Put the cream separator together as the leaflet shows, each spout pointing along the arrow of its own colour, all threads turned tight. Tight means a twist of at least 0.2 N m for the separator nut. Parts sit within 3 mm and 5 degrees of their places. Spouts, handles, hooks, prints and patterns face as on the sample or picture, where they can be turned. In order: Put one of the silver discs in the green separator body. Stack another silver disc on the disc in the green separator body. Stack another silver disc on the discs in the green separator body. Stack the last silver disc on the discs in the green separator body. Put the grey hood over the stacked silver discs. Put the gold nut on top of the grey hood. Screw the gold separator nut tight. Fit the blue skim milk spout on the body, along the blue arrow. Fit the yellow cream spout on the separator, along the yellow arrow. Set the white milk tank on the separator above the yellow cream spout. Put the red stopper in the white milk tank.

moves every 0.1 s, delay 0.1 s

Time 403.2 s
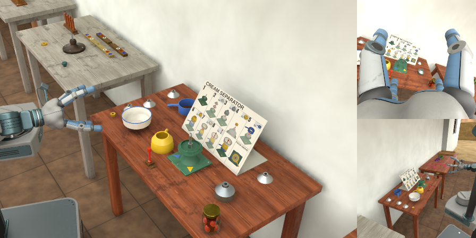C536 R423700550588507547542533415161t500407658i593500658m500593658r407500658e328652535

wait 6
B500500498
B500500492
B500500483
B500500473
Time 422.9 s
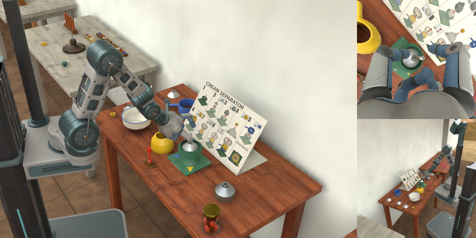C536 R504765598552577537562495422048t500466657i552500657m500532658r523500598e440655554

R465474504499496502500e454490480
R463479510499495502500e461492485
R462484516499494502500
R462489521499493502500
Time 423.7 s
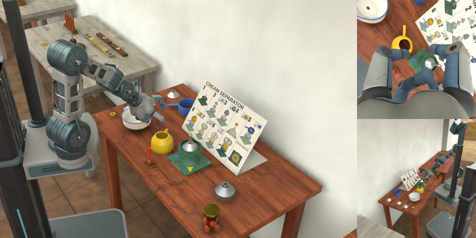C536 R473752610542580542574496433048t500466657i552500657m500532658r523500598e414649543

R468504532499493502500
R469506533499493502500
R470507533498492502500
R472508534498492502500
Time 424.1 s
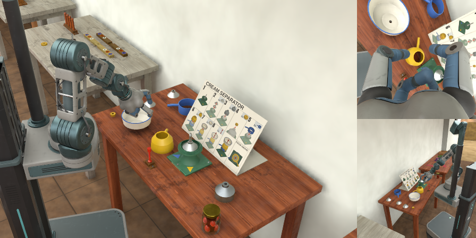C536 R459754624535582544581497442048t500466657i552500657m500532658r523500598e415649547

R473509535498493502500
R475511536498493502500
R476512536499492502500e515504533
R478513536499492502500e517503537
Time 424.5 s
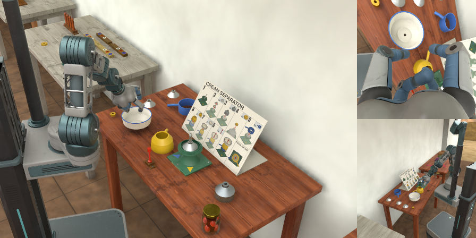C536 R447758639528585545587497451048t500466657i552500657m500532658r523500598e418651558

R479514537498493502500e516503541
R479514538498493502500e513505544
R481515538498492501500e509506544
R483516538498492501500e505508544
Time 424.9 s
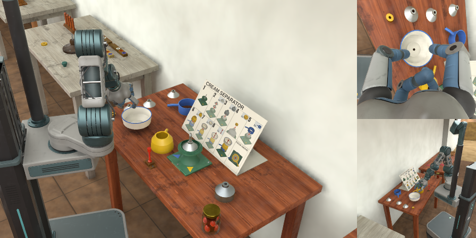C536 R438764654521587545592498461048t500466657i552500657m500532658r523500598e424653576

R484517539498493501500
R486517539498493502500
R489518539499493502500
R493519539499493501500
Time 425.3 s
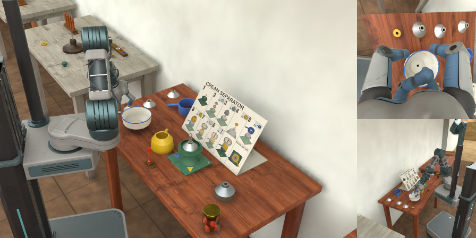C536 R431772671514589544596499471048t500466657i552500657m500532658r523500598e425657594

R495520540499494501500
R500521540499495501500
R504521538500496501500
R510519534500497500500
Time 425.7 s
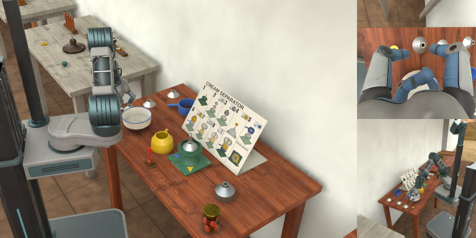C536 R429781688510590543598500479048t500466657i552500657m500532658r523500598e426666611

R513517529
R512513520
R509507512
R505502505
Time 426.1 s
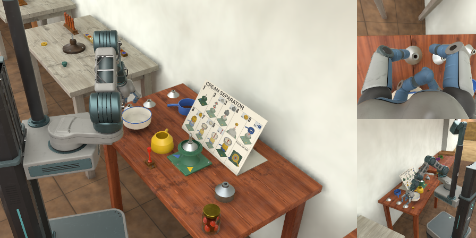C536 R434787699509590542598499481048t500466657i552500657m500532658r523500598e429674623

hold
R500500500
hold
hold
R500503500
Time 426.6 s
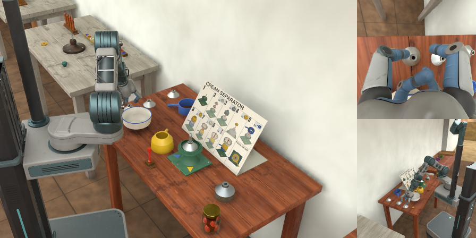C536 R434788700509590543598500481048t500466657i552500657m500532658r523500598e429675624

R500508501
R500513503
R501516504
R501515504
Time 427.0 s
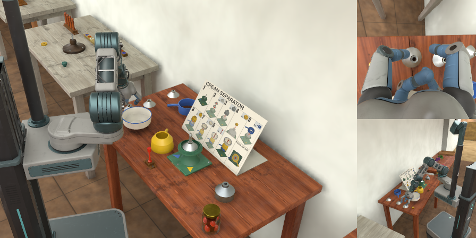C536 R434792700509590543598500481048t500466657i552500657m500532658r523500598e429677626

R500513503
R500509502
R500507501
hold
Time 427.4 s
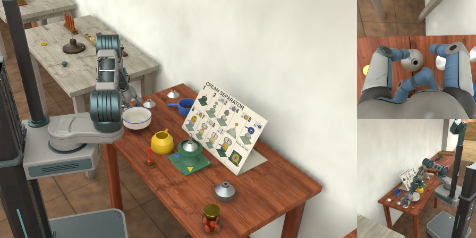C536 R435797702509590543598500481048t500466657i552500657m500532658r523500598e429681629

R500501500
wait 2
Rt500514501m500493501
hold
Rt500514500m500493501
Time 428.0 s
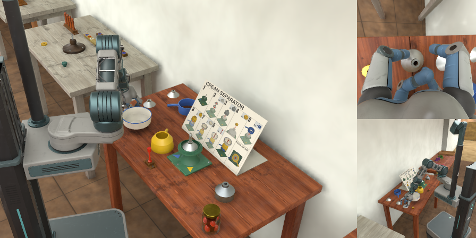C536 R435797702509590543598500481045t500468658i552500657m500531658r523500598e429681630

Rt500507499m500491499
Rt500504499m500490498
Rt500505499m500490499
Rt500507498m500490499
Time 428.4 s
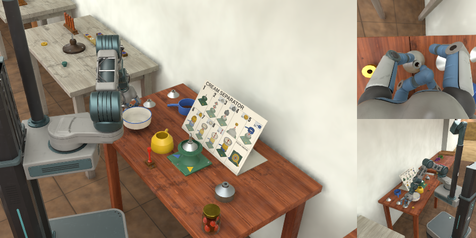C536 R435797702509590543598500481026t500480658i552500657m500525659r523500598e429681630

R500501500t500509497m500489498
Rt500510496m500488496
Rt500511495
hold
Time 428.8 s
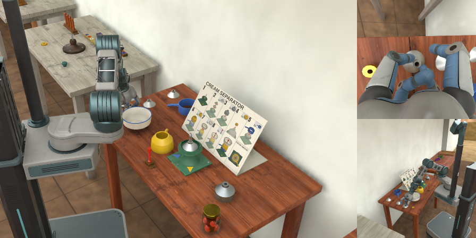C536 R435797702509590543598500481023t500482658i552500657m500524661r523500598e429681630

hold
R501498499
R501491499
R500478500
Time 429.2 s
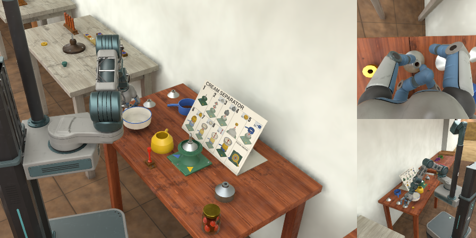C536 R435796702509590543598500481019t500485657i552500657m500523661r523500598e429681629

R500467499
R504463495
R509462489500502501500
R516464478500505501500
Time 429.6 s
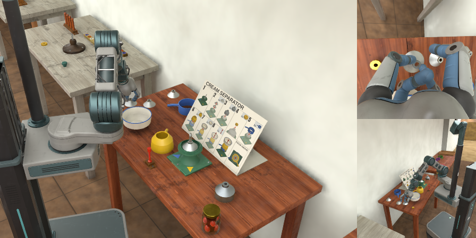C536 R435784701509590543598500481018t500486656i552500657m500522661r523500598e430673623

R523466469500507500500e506479460
R528470463499510500500
R530474460499512500500
R530479459499514500500
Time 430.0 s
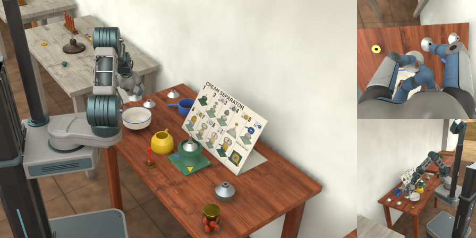C536 R445770689513590542596500471018t500486656i552500657m500522661r523500598e433663608

R531480458500514500500
R531481457500514500500
R532483457499515500500
R532486457499515500500
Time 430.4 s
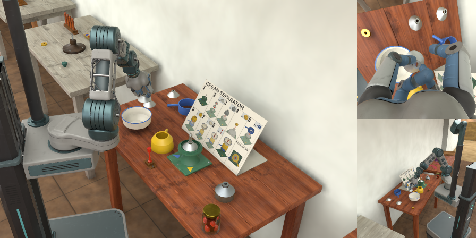C536 R458761671521590539588501452018t500486656i552500657m500522661r523500598e434656592

R533487456499514500500
R533488455499514500500
R533488456499515500500
R533489457500515499500
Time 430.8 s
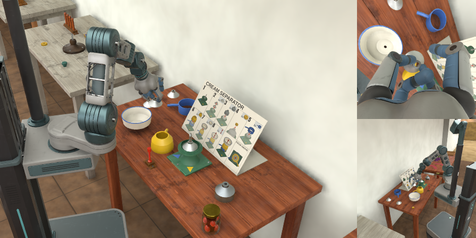C536 R472755653528590533576500435018t500486656i552500657m500522661r523500598e435652578

R533491456500514499500
R533493455499514500500
R533494455499514500500
R534496456500514500500
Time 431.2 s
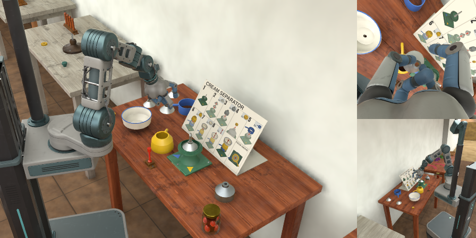C536 R487751634535590526560500420018t500486656i552500657m500522661r523500598e434650567

R533498455500513500500e501503484
R533501455499511500500e503504486
R532505457499509500500
R527510464500506499500
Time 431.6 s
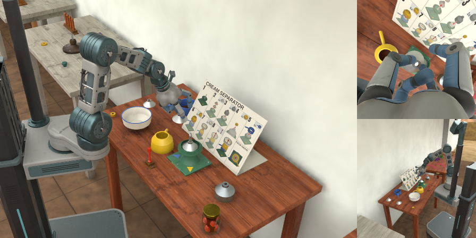C536 R501750615539590519545500411018t500486656i552500657m500522661r523500598e435650560

R521515472500503499500
R512515483
R505512493
R501507498
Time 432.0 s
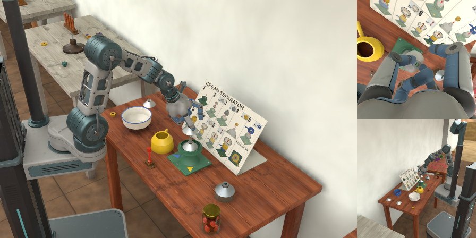C536 R511756603540590517540500408018t500486656i552500657m500522661r523500598e439652558

hold
hold
hold
R500504501499501500500
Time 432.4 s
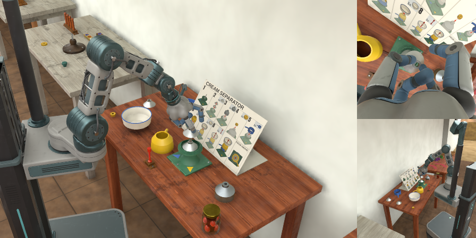C536 R511757602541590517539499408018t500486656i552500657m500522661r523500598e440652559

R499509501498501499500
R499516501498500499500
R499521501498500499500
R500522500
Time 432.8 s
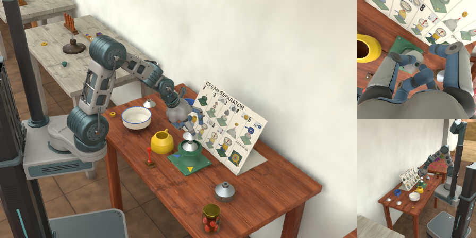C536 R511762602542590514539497408018t500486656i552500657m500522661r523500598e442653561

R499520500
R499517499
R500514500
R500510500
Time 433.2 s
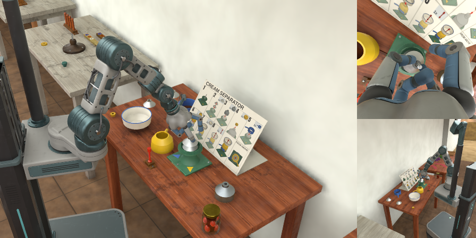C536 R511771602542590514539496408018t500486656i552500657m500522661r523500598e446656565

R500508500
R500506500
R500504500
hold
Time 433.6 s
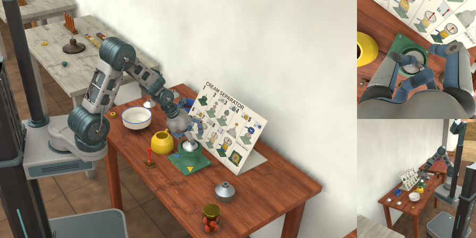C536 R511774602542590514539496408018t500486656i552500657m500522661r523500598e448658567

hold
hold
Rt500487500m500508500
Rt500489497m500509500
Rt500490497m500508499
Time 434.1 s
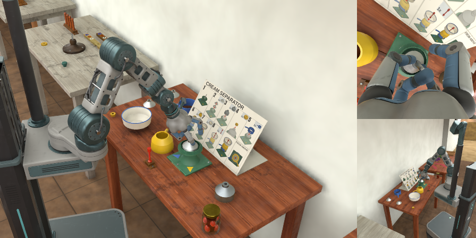C536 R511774602542590514539496408019t500484656i552500657m500522661r523500598e449658567

Rt500485500m500507499
Rt500489503m500503498
hold
Rt500499502m500501498
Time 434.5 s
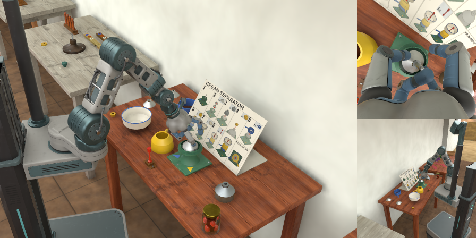C536 R511774602542590514539496408046t500467655i552500657m500532660r523500598e449658567

hold
hold
R500496500
R499490500
R494485497
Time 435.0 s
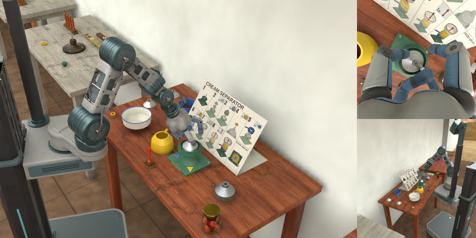C536 R511773602542590514539496408048t500466657i552500657m500533658r523500598e448658567

R488483493
R479479492
R471476495500499500500
R465478503500497500500
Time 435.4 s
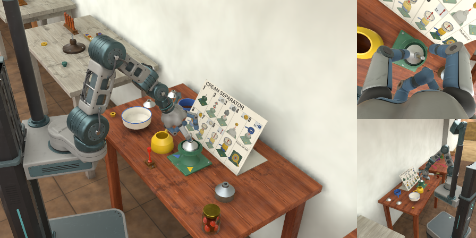C536 R504765600542590514539496408048t500466657i552500657m500533658r523500598e441653562

R462483512501496500500
R463490521501495500500e478497491
R465495527500494499500e483500499
R467499531501492499500
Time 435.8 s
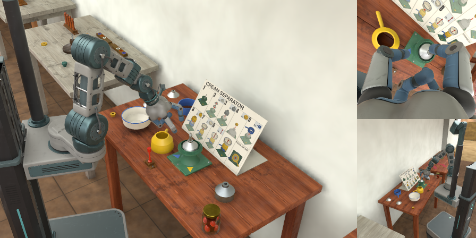C536 R488758605542589518545497411048t500466657i552500657m500533658r523500598e429650555

R469502534501492499500
R472505535501492500500
R474506537502492499500
R476508538502492499500
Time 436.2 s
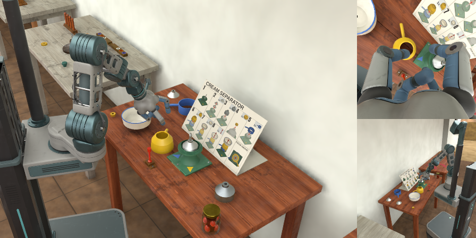C536 R475759620541588524555497416048t500466657i552500657m500533658r523500598e427650559

R477509538501492499500
R478510538501492499500
R480511539502492499500
R481512540502492499500
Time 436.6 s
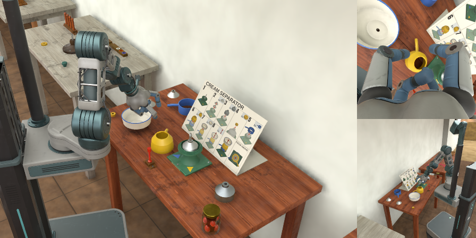C536 R465763636540587530564497423048t500466657i552500657m500533658r523500598e427652570

R483512540502492499500
R484512540502491499500
R485512540502491499500
R486513541502492500500
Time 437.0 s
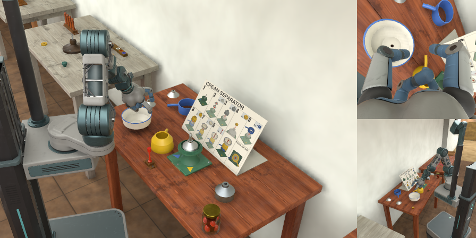C536 R458769653537586537573498431048t500466657i552500657m500533658r523500598e427656584

R488514541502492500500
R490514541502492499500
R491514541502492499500
R492514541502492499500
